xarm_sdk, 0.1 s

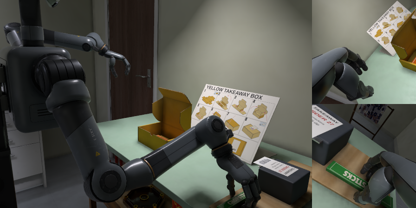R 485 -522 827, 10 -1 -99, 1 -100 1, 45, tips 17 15 124, 26 78 125, 6 76 124, -15 77 121. L 513 270 1117, 19 -9 -98, -91 37 -20, 40, tips 17 -19 124, 26 -75 125, 6 -75 124, -15 -75 121. Base. Camera -109 -876 1261, 58 78 -23, 80 -60 2
right.set_servo_cartesian([485.1, -522.4, 827.0, 179.6, -6.0, 0.6])
right.set_gripper_position(402)
right.move_thumb(17.1, 15.0, 123.7)
right.move_index(26.3, 77.6, 125.0)
right.move_middle(5.6, 76.1, 124.4)
right.move_ring(-15.2, 76.6, 121.0)
left.set_servo_cartesian([513.1, 269.7, 1117.2, -168.2, -0.5, -112.5])
left.set_gripper_position(352)
left.move_thumb(17.0, -18.6, 123.7)
left.move_index(26.1, -74.9, 124.8)
left.move_middle(5.6, -74.8, 124.5)
left.move_ring(-15.1, -75.4, 121.0)
base.move(0.0, 0.0, 0.0)

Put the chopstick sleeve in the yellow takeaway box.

right.set_servo_cartesian([485.5, -521.6, 824.7, 179.7, -6.0, 0.6])
right.set_gripper_position(325)
right.move_thumb(17.1, 19.0, 123.7)
right.move_index(25.3, 71.6, 125.0)
right.move_middle(5.6, 71.1, 124.4)
right.move_ring(-15.2, 71.6, 121.0)
left.set_servo_cartesian([513.6, 269.6, 1116.9, -168.2, -0.5, -112.5])
left.set_gripper_position(353)
left.move_thumb(17.0, -18.0, 123.7)
left.move_index(26.0, -75.0, 124.8)
left.move_middle(5.6, -74.9, 124.2)
left.move_ring(-14.9, -75.7, 121.3)
base.move(-0.1, 0.0, 0.0)
